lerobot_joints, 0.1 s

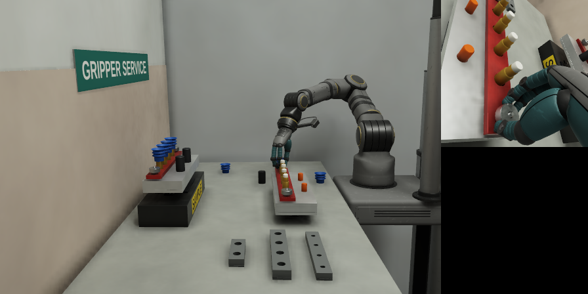R joints -90 -60 -69 136 -50 45 -8, 367 91 90, 0 0 -100, 58 81 0, 18, tips 13 22 104, 20 53 105, 5 54 106. Torso joints 489. Base. Camera 437 1407 413, 9 -98 -20, -100 -9 -3
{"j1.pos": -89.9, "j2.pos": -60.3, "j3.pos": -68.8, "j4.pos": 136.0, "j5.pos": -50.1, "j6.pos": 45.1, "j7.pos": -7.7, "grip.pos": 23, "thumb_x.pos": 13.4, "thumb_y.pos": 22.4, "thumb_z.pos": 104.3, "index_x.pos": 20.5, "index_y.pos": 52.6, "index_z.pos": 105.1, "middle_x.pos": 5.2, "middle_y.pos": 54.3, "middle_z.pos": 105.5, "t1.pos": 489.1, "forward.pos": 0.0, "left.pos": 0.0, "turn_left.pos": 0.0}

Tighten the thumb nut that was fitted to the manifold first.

{"j1.pos": -89.4, "j2.pos": -59.5, "j3.pos": -68.3, "j4.pos": 136.3, "j5.pos": -50.2, "j6.pos": 44.8, "j7.pos": -6.0, "grip.pos": 4, "thumb_x.pos": 14.6, "thumb_y.pos": 44.4, "thumb_z.pos": 96.6, "index_x.pos": 18.5, "index_y.pos": 41.9, "index_z.pos": 101.2, "middle_x.pos": 4.8, "middle_y.pos": 41.5, "middle_z.pos": 100.6, "t1.pos": 488.7, "forward.pos": 0.0, "left.pos": 0.1, "turn_left.pos": 0.0}
